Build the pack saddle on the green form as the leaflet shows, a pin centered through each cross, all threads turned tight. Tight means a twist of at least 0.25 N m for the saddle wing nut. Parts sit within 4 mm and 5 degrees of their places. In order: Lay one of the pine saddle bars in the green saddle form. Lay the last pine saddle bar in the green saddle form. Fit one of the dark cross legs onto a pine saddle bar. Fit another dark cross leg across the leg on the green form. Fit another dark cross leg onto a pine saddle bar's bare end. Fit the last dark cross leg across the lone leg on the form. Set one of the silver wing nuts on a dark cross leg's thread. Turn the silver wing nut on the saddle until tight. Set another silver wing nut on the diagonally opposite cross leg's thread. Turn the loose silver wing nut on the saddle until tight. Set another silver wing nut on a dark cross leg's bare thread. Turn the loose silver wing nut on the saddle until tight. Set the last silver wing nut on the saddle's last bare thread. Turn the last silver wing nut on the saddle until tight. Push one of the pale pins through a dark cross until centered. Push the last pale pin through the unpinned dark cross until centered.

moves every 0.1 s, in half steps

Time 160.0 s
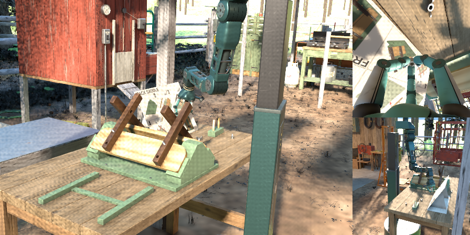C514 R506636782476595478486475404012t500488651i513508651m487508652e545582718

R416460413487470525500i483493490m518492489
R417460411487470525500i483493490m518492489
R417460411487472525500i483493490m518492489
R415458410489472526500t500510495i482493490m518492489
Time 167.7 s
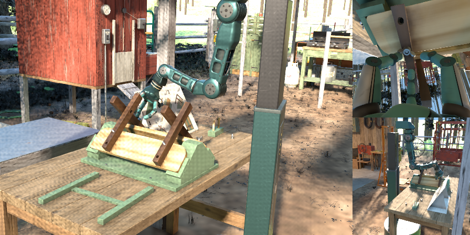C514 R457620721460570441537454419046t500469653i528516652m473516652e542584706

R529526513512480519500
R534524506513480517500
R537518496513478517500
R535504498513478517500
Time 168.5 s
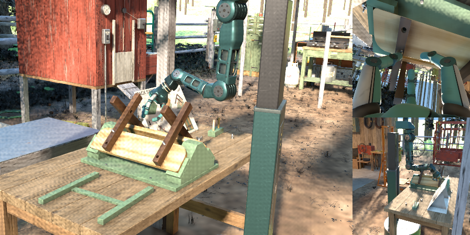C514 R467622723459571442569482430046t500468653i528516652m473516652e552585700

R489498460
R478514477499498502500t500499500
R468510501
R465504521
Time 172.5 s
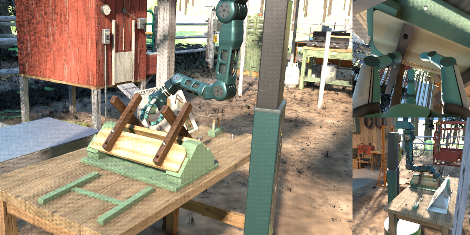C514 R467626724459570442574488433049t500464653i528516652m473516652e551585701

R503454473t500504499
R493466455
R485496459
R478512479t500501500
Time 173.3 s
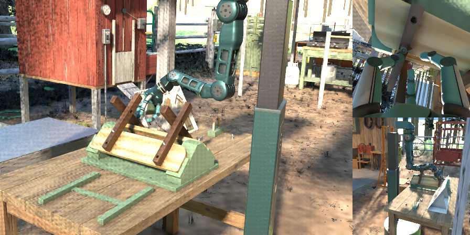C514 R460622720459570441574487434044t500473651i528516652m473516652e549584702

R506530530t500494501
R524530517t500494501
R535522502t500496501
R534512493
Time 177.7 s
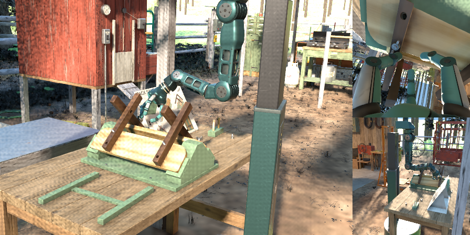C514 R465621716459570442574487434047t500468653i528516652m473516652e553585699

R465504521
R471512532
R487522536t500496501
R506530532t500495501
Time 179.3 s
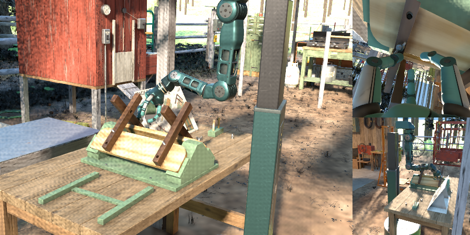C514 R462621717460570441574487434044t500472651i528516652m473516652e551585701

R482516532t500496501
R496524530
R505522523t500494502
R506514513
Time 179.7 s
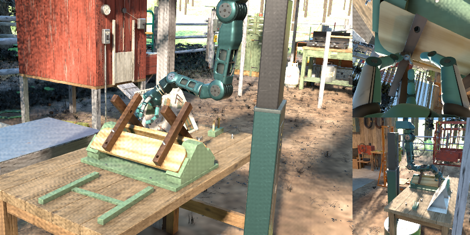C514 R460625722459570441574488434046t500469652i528516652m473516652e548584703

Rt500496501
hold
Rt500499500
R503498503t500507499i496498500m505497500
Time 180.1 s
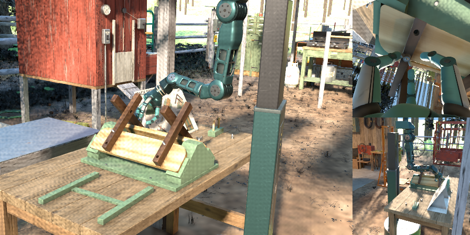C514 R460625723459570441574488434048t500465653i528516652m473516652e548584703

R502488505t500502499i491495500m509495500
R506480508t500506498i496497499m505497498
R509474512t500516495i485491494m515491493
R503476514494510492500t500526490i475486485m525486484
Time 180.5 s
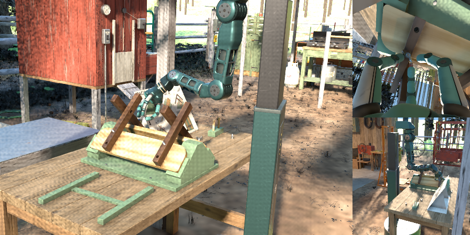C514 R461622724459570441574487434031t500473651i520511651m481511650e548584704

R489486513485528478500t500528487i470483480m529483480
R479498505482532474500t500493504i508505505m491505506
R482508498489520483500t500487507i512507508m487508509
R487514489t500490506i509505506m490506507
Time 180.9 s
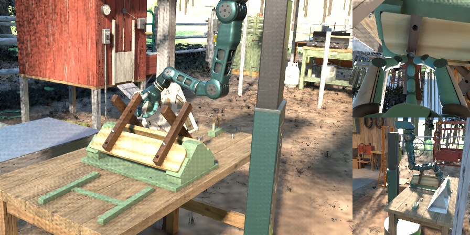C514 R458622726459570442559471424020t500480651i515509650m485508650e544584706

R491518484t500497502i506503503m494504503
R492516487496506494500t500500501i502501502
R494510494487520483500
R494502500482530474500
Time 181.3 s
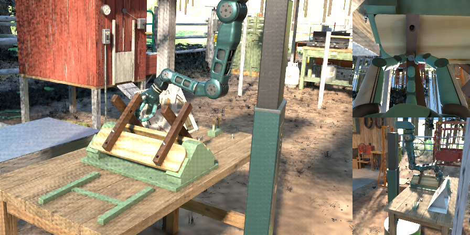C514 R457624723459570441553465422025t500479652i518510652m482510652e543584706

R494502504480534472500m500500501
R498502506481534470500
R499502504481534470500
R499502504481536470500
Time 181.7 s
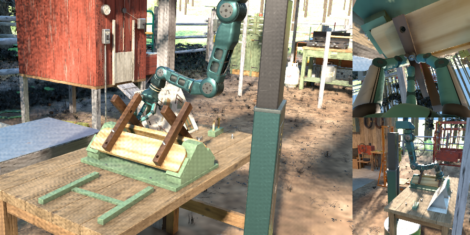C514 R456624724459570442521445419026t500480652i519511653m482510653e539583708

R501504504478536471500t500499501i498499499
R501504504478534471500
R501504504479534469500i497498499
R501504503479534469500t500498501i496498498
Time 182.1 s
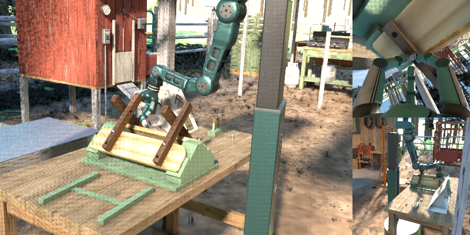C514 R455625725459570442489433427026t500481652i521512654m482510653e533581711

R503504503479534469500t500497501i495497498
R503504503479536469500i494496498
R504504501479536469500i493496497
R504502501479534469500t500496501i492495497
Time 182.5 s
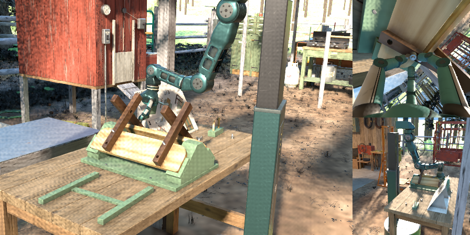C514 R455626726459570442458429443027t500481652i523513654m482510653e528579715

R504504501479534469500i490494496
R504502499483528477500t500495501
R503500499490516488500i488493496
Rt500493502i487492495
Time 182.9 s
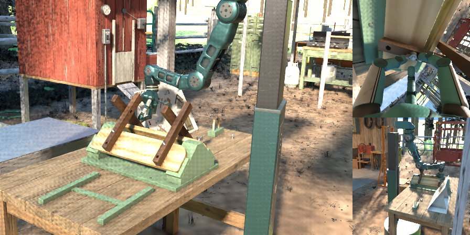C514 R455626726459570441442430457028t500482652i524514654m482510653e524577717

Ri485492495
Rt500493502i484491494
R501498498503498503500t500486502i489494494m495503500
R499496496509488512500t500479501i494496494m491505499
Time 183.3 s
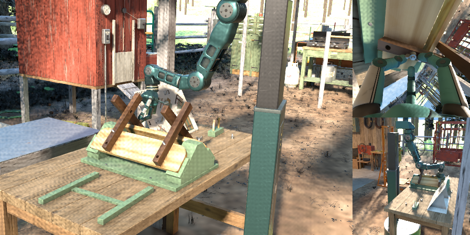C514 R455626726459570441445430454031t500477652i522513653m480511653e525577717

R499496496513478517500t500478501i495497494m491505500
R496494499516474521500t500490500i498499496
R497496501513480517500t500503500i501501499
R497498501507490511500t500508500i503502500
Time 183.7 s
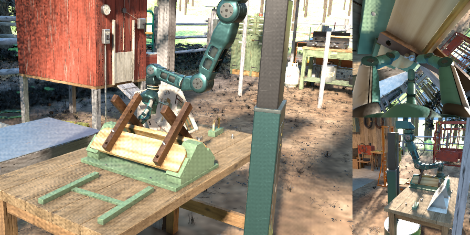C514 R455625725460570441461429441045t500461653i519511649m473516653e528579715

Ri505503502
R501500498500500500500i506504504
Rt500502500
R504492506i504502502
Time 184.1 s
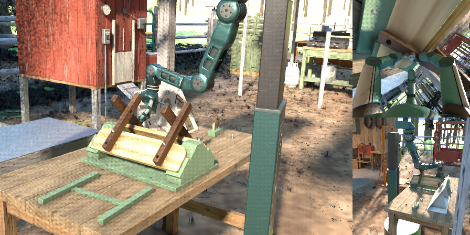C514 R455625725459570442463429440045t500468653i526515652m473516653e528579714

R512478519
R513466524502496501500
R504458518508486503500
R482454504518472504500
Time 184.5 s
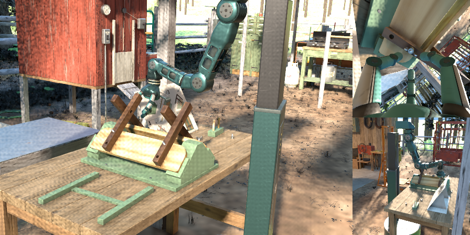C514 R457618729462572442467431436046t500469653i527516652m473516653e527579716

R455454488530456506500
R435458485535446508500
R426464499537440509500
R424472517537438509500
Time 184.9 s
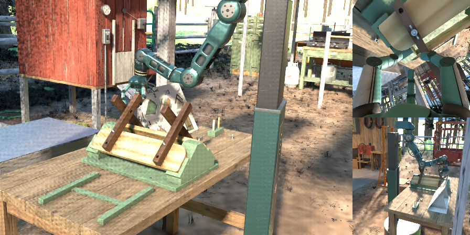C514 R446611728477582448495446416046t500469653i527516652m473516653e516574716

R425478531536436511500
R425488539535436510500
R425504543534434512500
R425518543531434513500
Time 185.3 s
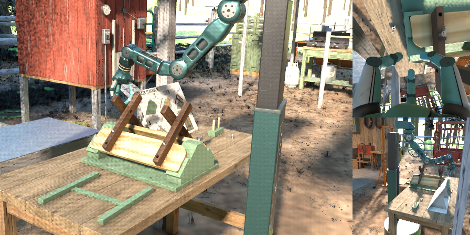C514 R431609736492592462539468413046t500469653i527516652m473516653e503565718

R428528542529436513500
R436530537526444511500
R449526531522456510500
R469518521514470509500
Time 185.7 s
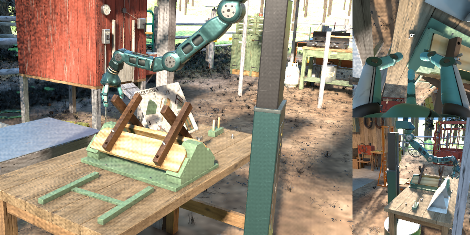C514 R417615744498598479574488434046t500469653i527516652m473516653e494557721

R486508510
hold
hold
hold
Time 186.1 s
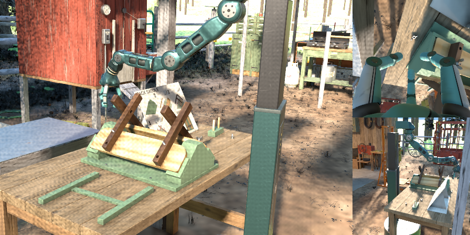C514 R417615745496598480576490436046t500469653i527516652m473516653e494556722

hold
R500502500
R500508500e500508500
R501520498e500520500
R501534498e500534500
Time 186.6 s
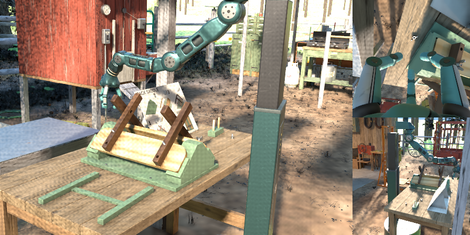C514 R417617745496598480576490436046t500469653i527516652m473516653e494558721

R500548500e500540500
R500554500e500542500
R499548502e498540499
R500542500e498542499
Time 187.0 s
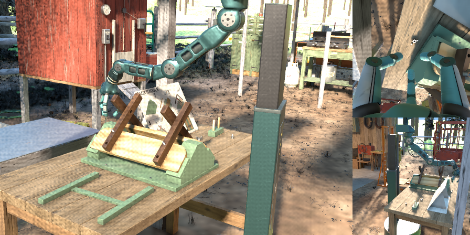C514 R417626745496598480576490436046t500469653i527516652m473516653e494566721

R500540500e500542500
R500538500e500542500
R500540500e500542500
R500540500e500542500
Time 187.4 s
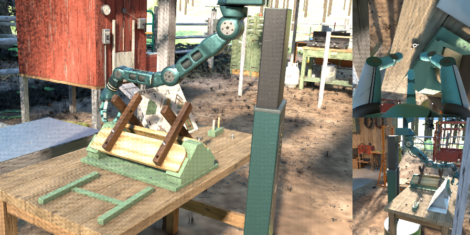C514 R417635745496598480576490436046t500469653i527516652m473516653e494574721

R500542500e500542500
R500540500e500542500
R500540500e500542500
R500534500e500542500
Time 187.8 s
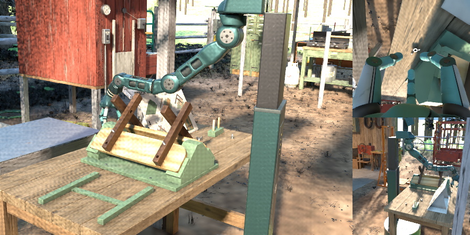C514 R417644745496598480576490436046t500469653i527516652m473516653e494583721

R500522500e500536500
hold
hold
hold
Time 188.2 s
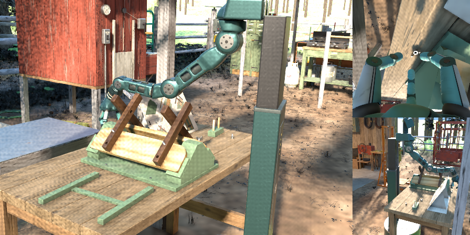C514 R416647745496598480576490436046t500469653i527516652m473516653e494588721

hold
hold
R506514477511488504500
R514530456520476509500
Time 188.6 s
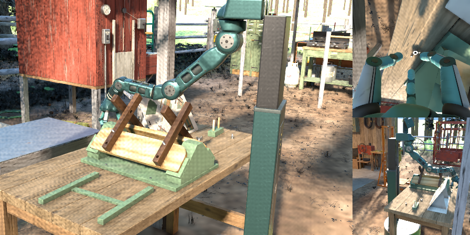C514 R417648742496599484580494440046t500469653i527516652m473516653e495589720

R515548457516478508500
R508552477509490505500
R504538495
R500518500
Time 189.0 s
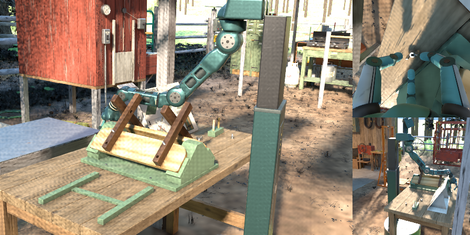C514 R419656738493599490584500445046t500469653i527516652m473516653e500596715

R499502502500500500500
R500500500
R500498500500498500500
R500500500500490500500
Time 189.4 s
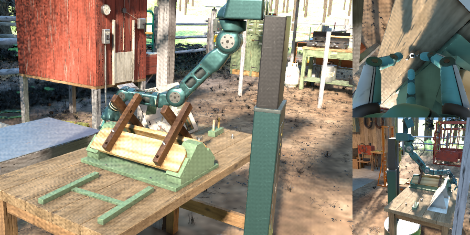C514 R419657738493599490584500446046t500469653i527516652m473516653e500596715

R501500503500482500500
R501500503500478500500
R502500501500480500500
R501504498500488500500
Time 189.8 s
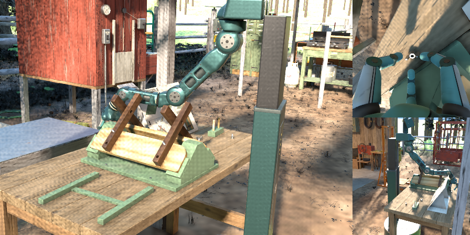C514 R419657738495599489591500459046t500469653i527516652m473516653e500595716

R501510498
hold
hold
hold
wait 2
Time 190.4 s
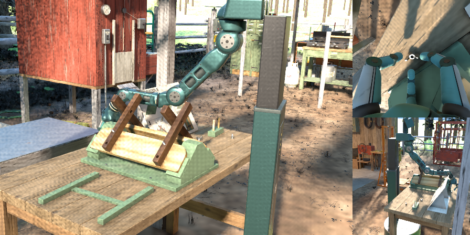C514 R419658738495599489591500459046t500469653i527516652m473516653e500595716

R499498497
hold
hold
hold
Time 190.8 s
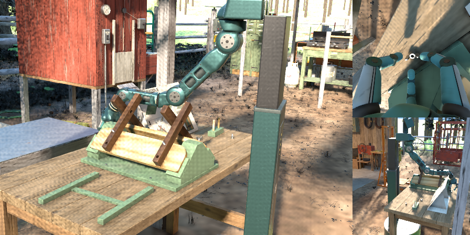C514 R419658738495599489591500459046t500469653i527516652m473516653e500595716

R501500503500508500500
R501498503499516497500
R501498503495524496500
R499498502492528497500
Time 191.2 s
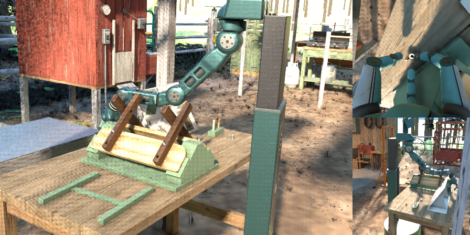C514 R419657738495599488587498451046t500469653i527516652m473516653e500595716

R501498503492532497500
R501498503492534497500
R501498503493532495500
R502498501495530496500
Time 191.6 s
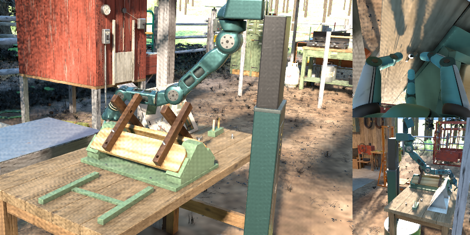C514 R419657739494598484572493430046t500469653i527516652m473516653e498594716

R500498500496524499500
R500498500496520499500
hold
hold
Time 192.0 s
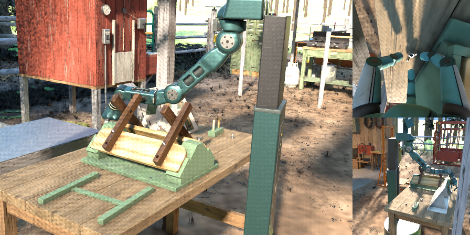C514 R419657739493598482563491423046t500469653i527516652m473516653e497593716

hold
hold
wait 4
R501514498
R501526498
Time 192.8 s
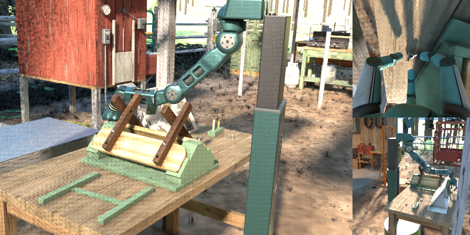C514 R419658739493598482563491423046t500469653i527516652m473516653e497593716

R501534498500502500500
R500530500
R500518500
R500506500
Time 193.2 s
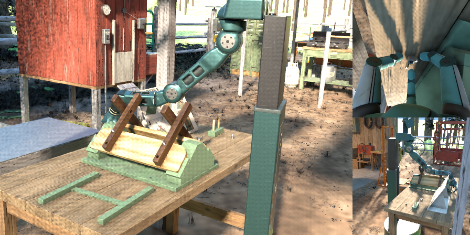C514 R419663739493598482562491422045t500470652i527516652m473516653e496592716

hold
Rt500498500
Rt500503500i498499500m503498500
Rt500508500i493496500m508496500
Rt500512500i490494500m511494500
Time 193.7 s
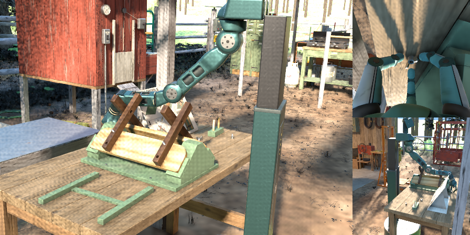C514 R419663739492598483562491422036t500475652i524514652m477513653e496592716

Rt500512500i490494500m511494500
Rt500505500i490494500m505497499
Rt500505500i496498500m505497499
R502504501i496498500
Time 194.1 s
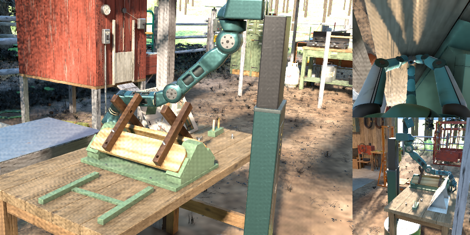C514 R419663739492598483562491422018t500483653i515509652m485509652e496592716

Rt500510496i490494494m512493494
Rt500518490i478487485m523487485
R503504499t500521487i475485481m525486482
Rt500519489i479487485m519489487
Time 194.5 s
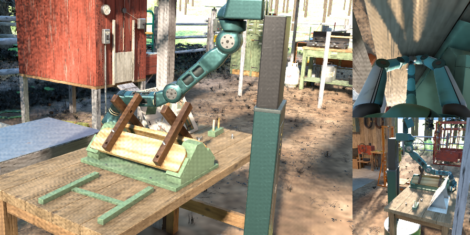C514 R419663739492598483562491422011t500485652i513507651m490506650e496592716

Rt500517490i480488486m517490489
Ri479487486
Rt500518489i479487485m518490488
Rt500519489i478486484m519489487
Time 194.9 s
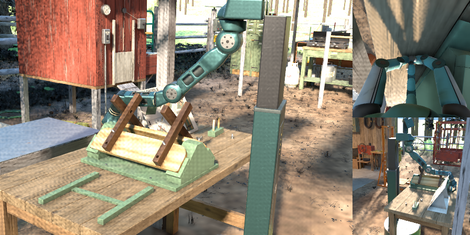C514 R419663739493598483562491422011t500485651i513507651m490506650e496592716

R500502500
Rt500521489i476485483m521488486
Rt500521488i476485482m521488485
R500504500i476484482
Ri477484483m520488486
Rt500520489i477484483
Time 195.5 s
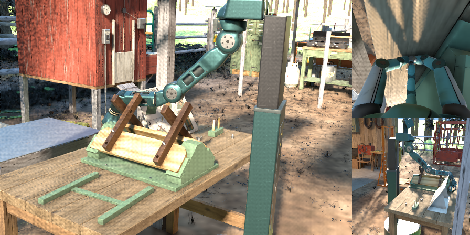C514 R419663739493598483562491422011t500485651i513507651m490506650e496592716

Ri477484483
Ri477484483
Ri477484483
Ri477484483
Ri477484483
Ri478484483
R500500500i478483483m520488487
R500482500i478483483m519488487
R502460501t501520488i478483483
R500440506501500498500t501520488i478483483
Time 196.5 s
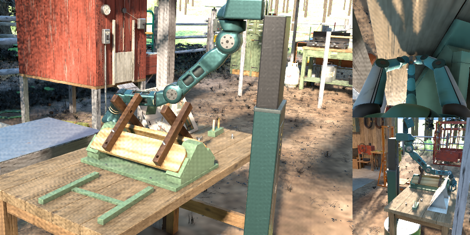C514 R419660739493598483562491422011t500485651i513507651m490506650e497593716

R504432512503500497500t501520488i479483483
R512412519511502493500t501520488i479483483m519489487
R526396522521502488500t501520488i478483483
R538382518529504485500t501521488i478482483m519488487
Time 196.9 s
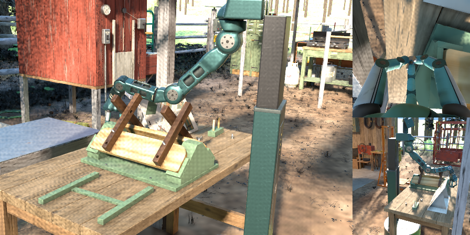C514 R422643742497599490561494421011t500485651i513507651m490506650e498593715

R552384510535506485500t501521488i478482483m519488487
R575396497538510488500t501521488i478482483m519488487
R596416487539514491500t501521488i478482483
R614440483538518494500t501521488i478482483m519488487
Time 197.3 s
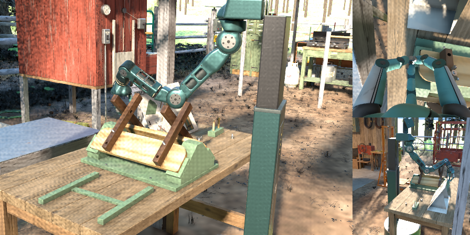C514 R437622743504599515556510418011t500485651i513507651m490506650e501598709

R624460485537520496500t501521488i478482483m518489488
R629478501539520499500t501521488i479482483m518489488
R625492524539520499500t501521488i479482483m518489488
R615504552537522498500t501521488i479482483m518489488
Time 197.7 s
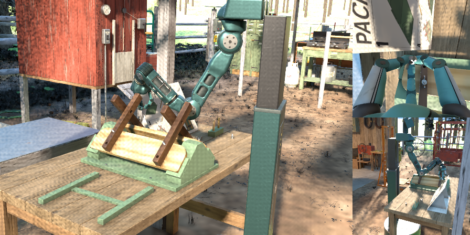C514 R459616743507593537546530416011t500485651i513507651m490506650e518608702

R606512572535520498500t501521488i479482483m518489488
R599516584534520499500t501521488i479481483m518489488
R592514582532516501500t501521487i479481482m518489488
R578512568525514501500t501521487i479481482m518489488
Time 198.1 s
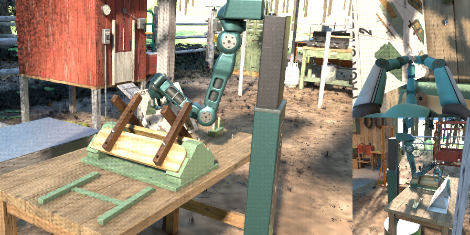C514 R483618760514580558533551421011t500485651i513507651m490506650e536614702

R557508548519510500500t501521487i479481482m517489488
R529504525511506500500t501522487i478481482m518489488
R509502510t501522487i478481481m518489488
Rt501522487i477480481m518488488
